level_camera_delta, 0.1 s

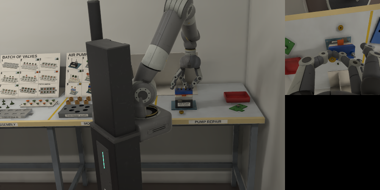R 231 582 1757, -2 100 -2, -97 -2 24, 0, tips 0 -12 172, 30 94 176, 0 6 173, -30 95 176. Base. Camera 1521, -2 33 94, 100 5 0

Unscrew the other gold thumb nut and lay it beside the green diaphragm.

R504498515502515498500t500499498i500516492m500497496r500514493 B500500500
